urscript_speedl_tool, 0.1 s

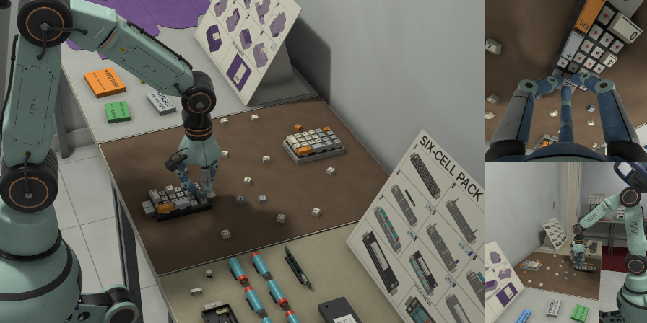R -86 1159 1422, 1 100 -1, -34 1 94, 14, tips 0 -14 146, 15 9 148, -12 7 147. Base. Camera 1199, 0 61 80, 100 -1 0

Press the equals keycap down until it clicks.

speedl(in_tool([0.000, 0.000, 0.000, 0.00, 0.00, 0.00]), a=5)
rq_move(212)
set_thumb([0.000, -0.020, 0.000])
set_index([0.016, 0.005, -0.003])
set_middle([-0.025, 0.015, -0.004])
set_base([0.000, 0.000, 0.00])
